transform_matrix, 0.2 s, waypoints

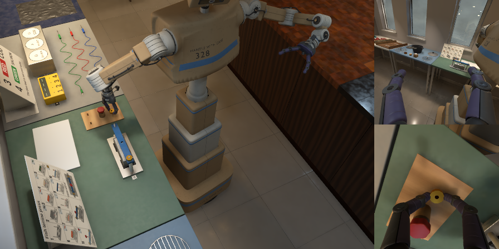R -228 -444 28, 0 0 -100, 95 31 0, 22, tips 0 -19 146, 0 20 146. L 347 301 449, 17 -98 -14, -96 -20 19, 126, tips 0 75 146, 0 -74 147. Base. Camera 1051 -881 1528, -49 38 -78, 59 81 3
right matrix: -0.308 0.952 0.001 -0.228 0.952 0.308 -0.002 -0.444 -0.002 0.000 -1.000 0.028; gripper: 0.022; thumb: 0.000 -0.019 0.146; index: 0.000 0.020 0.146
left matrix: 0.213 -0.961 0.175 0.347 -0.098 -0.199 -0.975 0.301 0.972 0.191 -0.137 0.449; gripper: 0.126; thumb: 0.000 0.075 0.146; index: 0.000 -0.074 0.147
base: 0.000 0.000 0.000

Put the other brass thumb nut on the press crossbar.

right matrix: -0.308 0.951 0.001 -0.229 0.951 0.308 -0.002 -0.445 -0.002 0.000 -1.000 0.042; gripper: 0.007; thumb: 0.000 -0.005 0.140; index: 0.000 -0.001 0.138
left matrix: 0.213 -0.961 0.175 0.347 -0.098 -0.199 -0.975 0.302 0.972 0.191 -0.137 0.449
